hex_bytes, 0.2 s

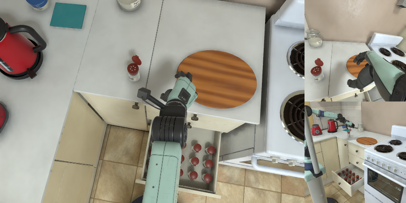R 61 733 268, -21 90 39, 66 -16 73, 61, tips 15 9 124, 24 85 125, 6 85 125, -10 40 66, -21 39 60. Camera 1819, 0 96 29, 100 0 0

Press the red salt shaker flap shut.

8CA86289D7A38139B25D2800800800800800800800800800800800800800800800
